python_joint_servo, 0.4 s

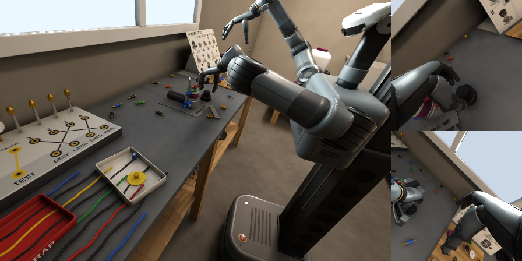R joints 49 101 -8 94 -82 92 -164, 479 -355 295, 0 0 -100, 100 0 0, 96, tips 17 -13 122, 29 106 123, 6 107 125, -18 107 121. L joints 104 21 -84 92 67 -75 90, 547 -196 66, 0 -1 -100, -99 16 0, 52, tips 17 -12 124, 27 -80 125, 6 -80 125, -13 -42 60. Torso joints 498. Base. Camera 365 735 442, 18 -80 -57, -94 -30 13
right.servo_j([0.857, 1.768, -0.136, 1.635, -1.430, 1.611, -2.867])
right.gripper.move(0.096)
right.move_thumb(0.017, -0.013, 0.122)
right.move_index(0.029, 0.106, 0.123)
right.move_middle(0.006, 0.107, 0.125)
right.move_ring(-0.018, 0.107, 0.121)
left.servo_j([1.820, 0.361, -1.470, 1.612, 1.162, -1.317, 1.577])
left.gripper.move(0.052)
left.move_thumb(0.017, -0.012, 0.124)
left.move_index(0.027, -0.080, 0.125)
left.move_middle(0.006, -0.080, 0.125)
left.move_ring(-0.013, -0.042, 0.060)
torso.move(0.498)
base.move(0.000, 0.000, 0.000)

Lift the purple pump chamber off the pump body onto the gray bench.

right.servo_j([0.855, 1.769, -0.136, 1.638, -1.430, 1.609, -2.866])
left.servo_j([1.893, 0.475, -1.408, 1.629, 1.269, -1.406, 1.437])
left.gripper.move(0.085)
left.move_thumb(0.017, 0.004, 0.124)
left.move_index(0.028, -0.098, 0.125)
left.move_middle(0.006, -0.098, 0.125)
left.move_ring(-0.013, -0.040, 0.066)
